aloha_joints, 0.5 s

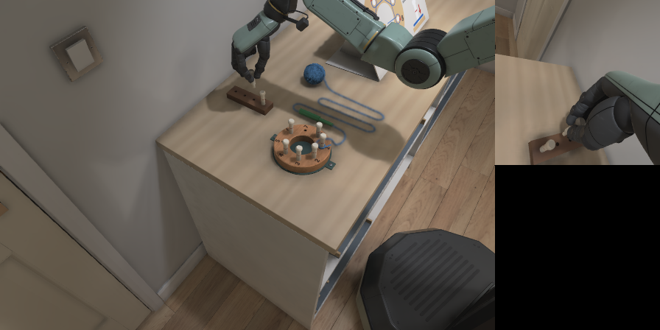R joints -15 38 74 27 -86 -45, 708 279 929, 1 1 -100, 43 90 1, 0, tips 20 48 149, 31 66 150, 8 68 150, -14 51 68. Torso joints 643. Base. Camera 34 712 1539, 54 -30 -79, -58 -81 -9
[-0.262, 0.666, 1.299, 0.479, -1.505, -0.782, 0.00, 0.020, 0.048, 0.149, 0.031, 0.066, 0.150, 0.008, 0.068, 0.150, -0.014, 0.051, 0.068, 0.643, 0.000, 0.000, 0.000]

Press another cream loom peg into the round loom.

[-0.403, 0.427, 1.781, 0.224, -1.570, -0.316, 0.00, 0.021, 0.060, 0.145, 0.029, 0.059, 0.148, 0.008, 0.062, 0.147, -0.013, 0.052, 0.067, 0.643, 0.000, 0.000, 0.000]
